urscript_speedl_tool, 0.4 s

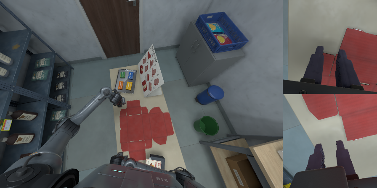R -137 827 -192, 1 99 -10, 100 0 4, 24. L -179 827 229, -1 99 10, 98 -1 17, 24. Base. Head 9 69. Camera 918, 0 93 36, 100 0 0

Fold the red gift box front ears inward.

speedl(in_tool([0.013, 0.003, 0.126, 0.00, 0.00, 0.00]), a=5) # right
rq_move(190) # right
speedl(in_tool([-0.015, -0.002, 0.123, 0.00, 0.00, 0.00]), a=5) # left
rq_move(189) # left
set_base([0.000, 0.000, 0.000])
set_head([0.00, 0.00])
